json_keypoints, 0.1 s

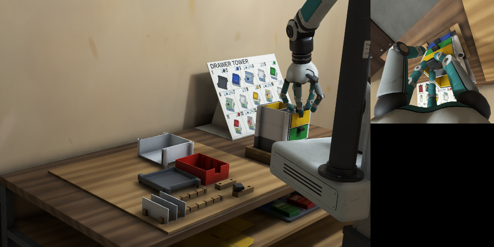R 590 -152 1000, 5 -19 -98, 91 42 -3, 54, tips 0 -36 146, 18 -4 152, 20 28 147, -20 28 147, -18 -4 152. Base. Camera -932 890 1447, 89 -37 -28, -37 -93 5
{"arm": {"points": [584.3, -129.9, 1118.1, 556.5, -167.7, 1001.5, 623.9, -136.6, 999.1], "thumb": [0.0, -36.5, 146.5], "index": [17.6, -3.9, 151.7], "middle": [20.4, 27.6, 146.6], "ring": [-20.5, 27.8, 146.9], "little": [-17.9, -4.3, 151.8]}, "base": [0.0, 0.0, 0.000]}

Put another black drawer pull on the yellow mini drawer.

{"arm": {"points": [592.0, -148.6, 1115.5, 558.1, -171.5, 996.8, 625.3, -140.2, 994.7], "thumb": [0.0, -36.6, 146.5], "index": [8.0, -3.1, 147.9], "middle": [20.5, 27.7, 146.6], "ring": [-20.6, 27.8, 146.9], "little": [-8.1, -3.4, 147.9]}, "base": [-0.1, -0.2, 0.000]}
